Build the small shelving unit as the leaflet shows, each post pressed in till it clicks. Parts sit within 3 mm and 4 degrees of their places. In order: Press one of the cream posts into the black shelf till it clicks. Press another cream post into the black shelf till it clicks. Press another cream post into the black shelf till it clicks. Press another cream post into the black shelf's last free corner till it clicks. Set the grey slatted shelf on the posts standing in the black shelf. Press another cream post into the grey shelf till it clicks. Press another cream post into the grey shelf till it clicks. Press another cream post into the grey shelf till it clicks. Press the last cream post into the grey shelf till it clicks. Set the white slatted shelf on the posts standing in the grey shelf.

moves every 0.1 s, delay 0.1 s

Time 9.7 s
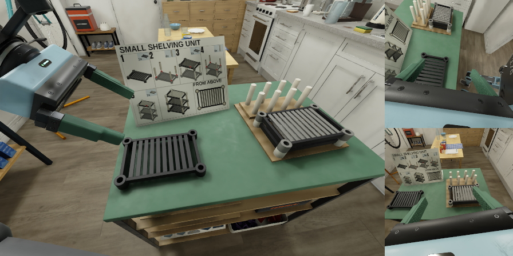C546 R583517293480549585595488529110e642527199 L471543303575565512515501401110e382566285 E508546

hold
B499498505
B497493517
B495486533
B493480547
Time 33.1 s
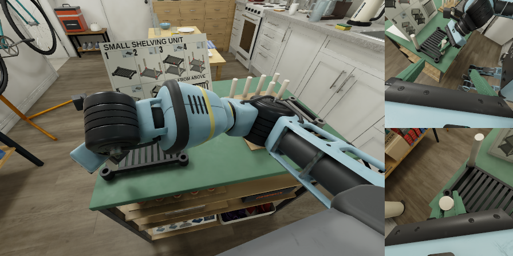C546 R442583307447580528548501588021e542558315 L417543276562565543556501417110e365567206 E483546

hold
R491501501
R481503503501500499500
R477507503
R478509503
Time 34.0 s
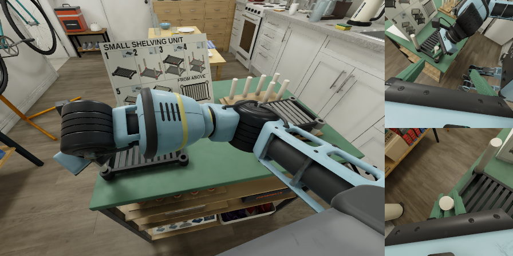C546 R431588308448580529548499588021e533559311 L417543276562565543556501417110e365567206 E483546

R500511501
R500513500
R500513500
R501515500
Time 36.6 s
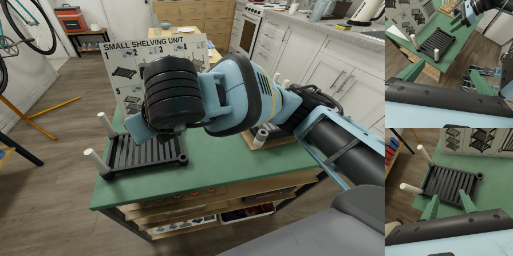C546 R475572318462580546577500564049e564554319 L417543276562565543556501417110e365567206 E483546

R548502526500510499500
R547502528500510500500e547499492
R546502529500510500500e545497489
R545501530500510500500
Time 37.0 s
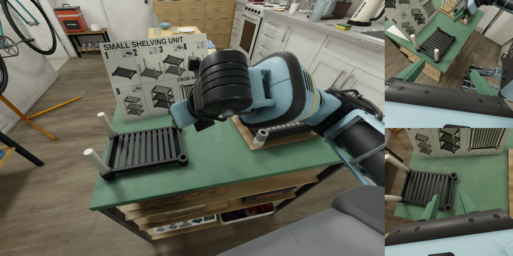C546 R497573330469580551586500551049e585555316 L417543276562565543556501417110e365567206 E483546

R545501531500509500500
R545502532500510499500
R544501532500510499500
R543502532500510500500
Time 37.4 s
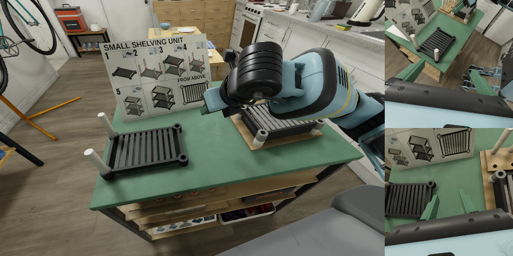C546 R517574344477580555592500538049e602555310 L417543276562565543556501417110e365567206 E483546

R544502532500510500500
R544501532500510500500e524495485
R544501532500509500500e521492486
R544501532500509500500
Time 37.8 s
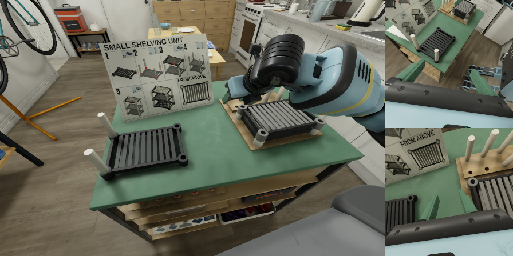C546 R536574358486581558597500524049e613554303 L417543276562565543556501417110e365567206 E483546

R544501531501510500500
R544502531501510500500
R544501532500510500500
R544501532500510499500
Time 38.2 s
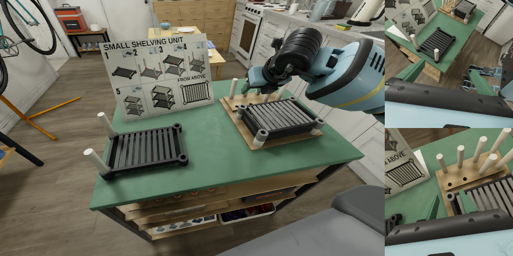C546 R556575372494580559600500510049e620552298 L417543276562565543556501417110e365567206 E483546

R543501531500510499500
R542501529500509500500
R539501527501508500500
R531501521501507500500
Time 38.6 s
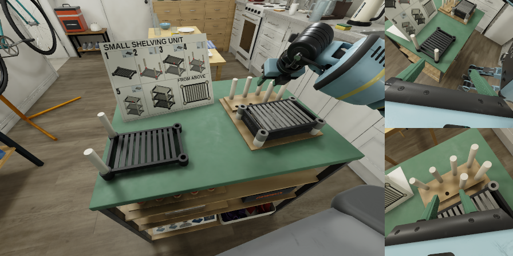C546 R575575385503581559600500495049e622552297 L417543276562565543556501417110e365567206 E483546

R520501515500505500500
R510500508
hold
hold
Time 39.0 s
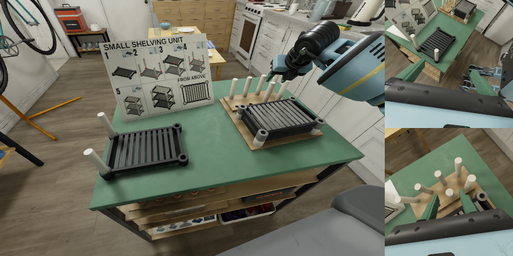C546 R585576392508581559599500488049e621552297 L417543276562565543556501417110e365567206 E483546

hold
R500508503e500499500
R501516507
R501523511500501500500
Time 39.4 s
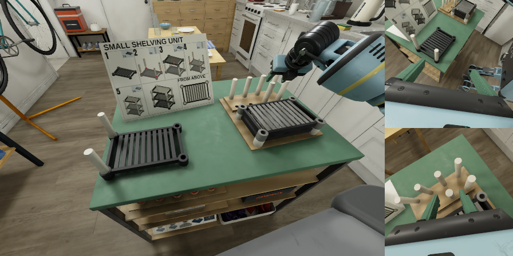C546 R586577393508580559599499488049e621552297 L417543276562565543556501417110e365567206 E483546

R501529512500501500495
R501527510
R501522508501500500492
R501518506
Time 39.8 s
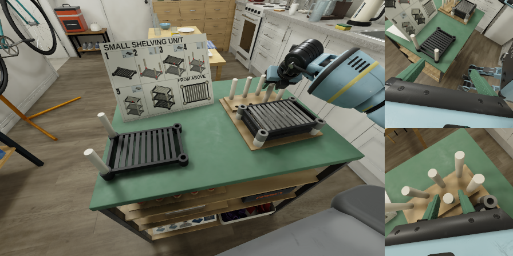C546 R586588397508580559599499487044e619555299 L417543276562565543556501417110e365567206 E483546

R500514504
R500508502
hold
hold
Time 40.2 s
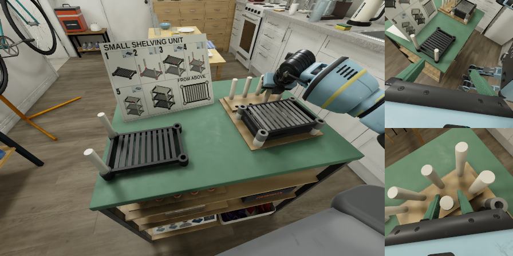C546 R586594399508580559599499487040e618558299 L417543276562565543556501417110e365567206 E483546

R500500500500500500460
hold
hold
hold
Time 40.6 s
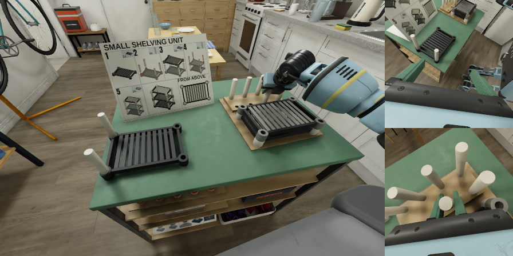C546 R586594399508580559599499487021e618558299 L417543276562565543556501417110e365567206 E483546

hold
hold
R500489500500498500500
R498478499500495500500
R488473496500493500500
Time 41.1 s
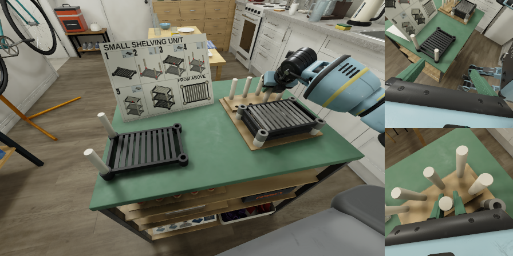C546 R586591399507580560599499489021e618557299 L417543276562565543556501417110e365567206 E483546

R476477493500491500500
R462485489500491500500
R453493486499491500500
R448497485500491500500e489500509
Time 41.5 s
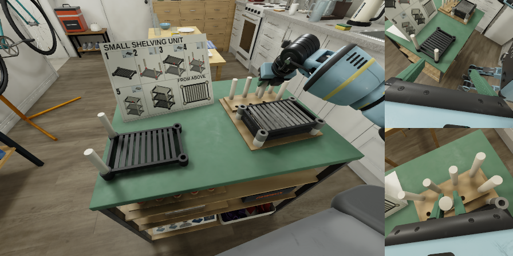C546 R574583396499580560600499502021e617555300 L417543276562565543556501417110e365567206 E483546

R447500484500490500500
R448501483500490500500
R448500482500491500500
R449501480500491500500
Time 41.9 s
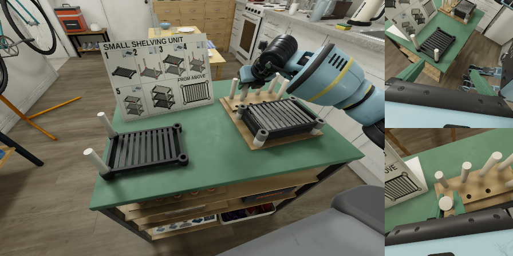C546 R550582388491580559599499517021e611555304 L417543276562565543556501417110e365567207 E483546

R450500478500490500500
R451501475499490501500
R451501473499490501500
R453501472500490500500e481501509
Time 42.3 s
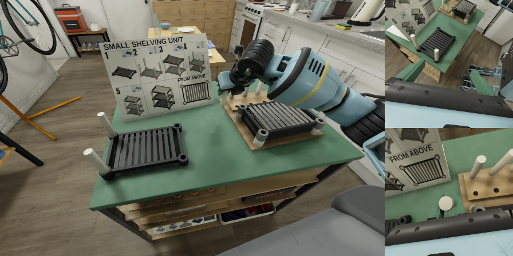C546 R528582378482580557595500531021e603558309 L417543276562565543556501417110e365567206 E483546

R454500470500490500500e479500509
R456499468500490500500e479502508
R457501466500491500500e477502508
R459501467500491500500
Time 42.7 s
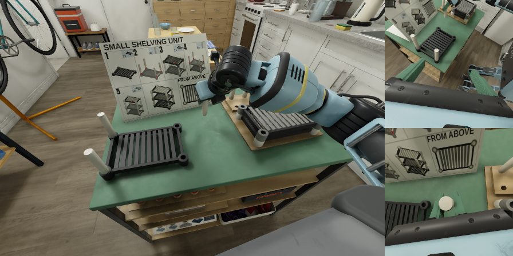C546 R508583364474580554589499545021e594559312 L417543276562565543556501417110e365567206 E483546

R463500470500491500500
R471500476499493500500
R480500483499495501500
R490500491
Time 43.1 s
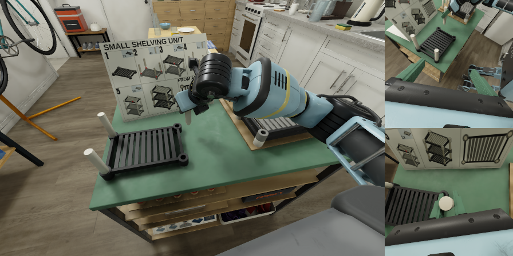C546 R493583353468580550584500555021e585560315 L417543276562565543556501417110e365567206 E483546

hold
hold
hold
R492502506
R484503512
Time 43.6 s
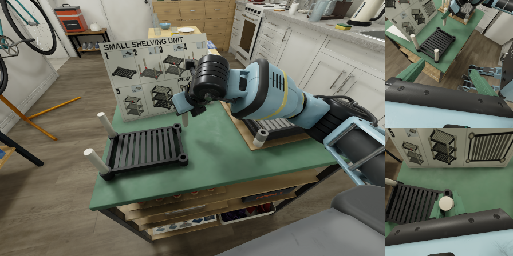C546 R492583351467580549583500556021e583560315 L417543276562565543556501417110e365567206 E483546

R481506514
R483508513501500500500
R489510509
R495510504
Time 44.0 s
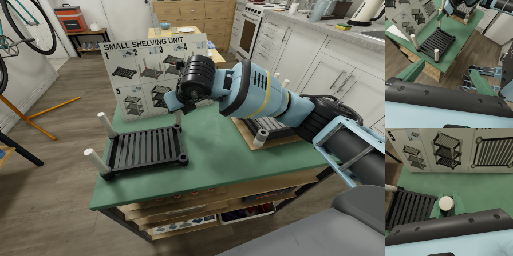C546 R485585357467580549583500556021e576561317 L417543276562565543556501417110e365567206 E483546

R498510501
R499510500
R500511500
R500513500
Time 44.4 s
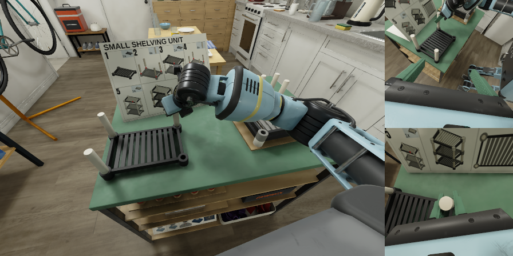C546 R483590358467580550583500556021e575563316 L417543276562565543556501417110e365567206 E483546

R501513501
R501515500
R501516500
hold
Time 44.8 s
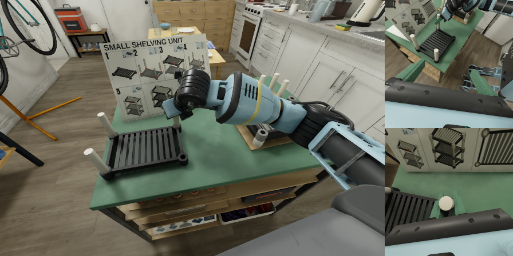C546 R483592358466579551583500556021e575565316 L417543276562565543556501417110e365567207 E483546

hold
R500508500
R500502500499500499525
R500501500499500499500
hold
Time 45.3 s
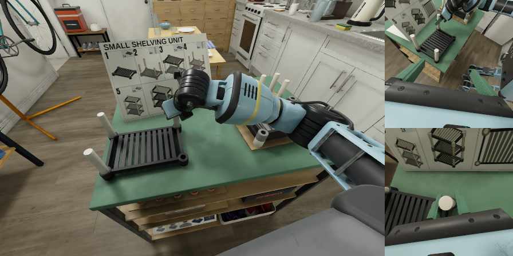C546 R483593358467580550583499556036e575565316 L417543276562565543556501417110e365567206 E483546

hold
R500497499
R503489497500502500500
R507479493500504500500
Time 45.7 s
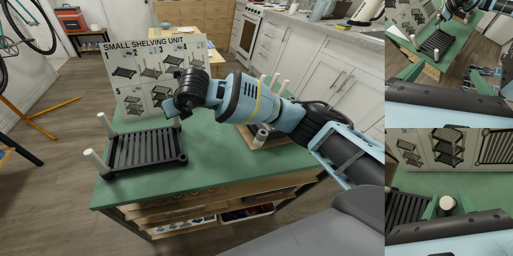C546 R483592357467580550583499555046e575564316 L417543276562565543556501417110e365567206 E483546

R512467490500505500500
R519460490499507500500e507477504
R530462496499509500500
R539468504499510500500
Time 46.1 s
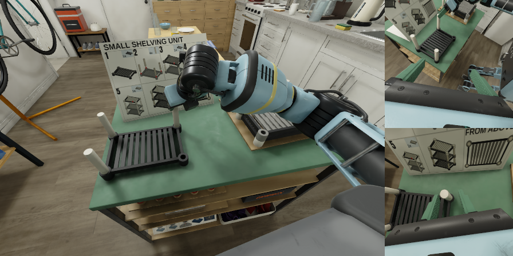C546 R490577354472580552588500547046e577558317 L417543276562565543556501417110e365567206 E483546

R546479511499509499500
R549488517499509499503
R551494521499509500500
R551498521499508500500
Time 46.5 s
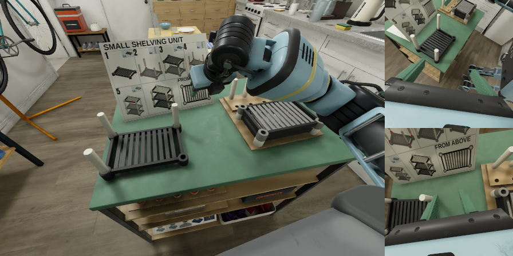C546 R510568359480581555594500534049e589553315 L417543276562565543556501417110e365567206 E483546

R551500521499508500500
R550501521499508500500
R550501521499508499500
R550503520499508499500e527495485
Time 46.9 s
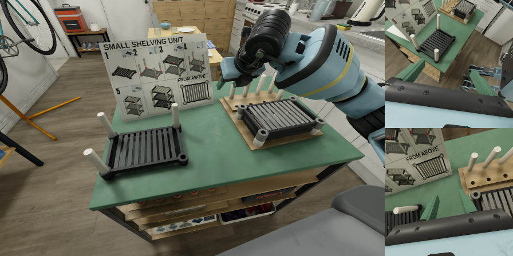C546 R533568369486582556597501523049e603552309 L417543276562565543556501417110e365567206 E483546

R550505521500508500500
R551505521500507500500
R551506520500507500500
R550505520500508500500
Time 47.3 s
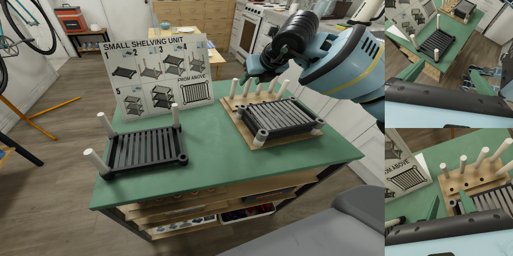C546 R555570378493582556599501511049e614551303 L417543276562565543556501417110e365567206 E483546

R550506520499508499500
R550506521499508499500
R550506520500508500500
R550506520500508500500
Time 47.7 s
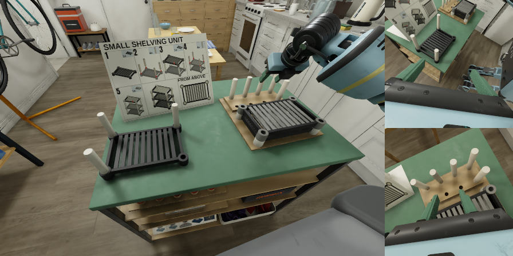C546 R578573387500583556600500499049e621551298 L417543276562565543556501417110e365567206 E483546

R548506519500508499500
R544505517500507499500e503495498
R534504514500505500500
R524502509500504500500
